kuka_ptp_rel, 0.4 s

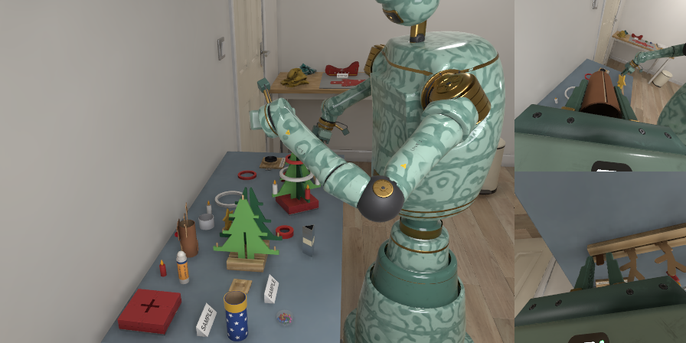R joints 115 128 -141 114 73 -51 18, 219 -542 787, 33 -4 -94, 10 100 -1, 22. L joints 62 35 -46 107 126 -66 159, 469 6 1119, -1 -95 -30, -100 1 0, 45. Torso joints 324. Base. Camera 599 1180 1484, -7 -91 -40, -99 10 -4

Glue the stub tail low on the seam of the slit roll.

R: PTP_REL {A1 -0.30, A2 -0.03, A3 0.19, A4 0.06, A5 0.21, A6 0.13, A7 -0.45}
R: GRIP(16.1)
L: GRIP(42.4)
